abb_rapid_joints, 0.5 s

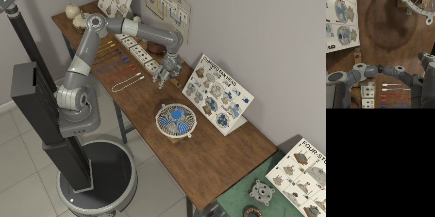R joints -63 62 -81 94 30 98 103, 605 144 205, -4 -1 -100, -93 -35 4, 8, tips 0 -18 157, 30 95 176, 0 13 159, -30 95 176. Torso joints 768. Base. Camera 291 -921 1388, 15 58 -80, 97 -25 0
MoveAbsJ [-63.0,61.7,-80.7,94.1,30.4,98.2,103.2], vmax, fine, tool0;
g_MoveTo 8.2;
Set_thumb [0.0,-18.0,157.2];
Set_index [30.3,94.5,176.3];
Set_middle [0.0,13.4,159.3];
Set_ring [-30.3,94.6,176.0];
Set_torso [768.5];
Set_base [0.0,0.0,0.0];

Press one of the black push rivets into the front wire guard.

MoveAbsJ [-61.7,56.5,-83.4,108.9,30.1,90.2,92.9], vmax, fine, tool0;
g_MoveTo 0.0;
Set_thumb [0.0,-10.5,153.4];
Set_index [30.3,95.4,176.4];
Set_middle [0.0,0.9,152.9];
Set_ring [-30.3,94.3,176.2];
Set_base [0.1,0.0,0.0];
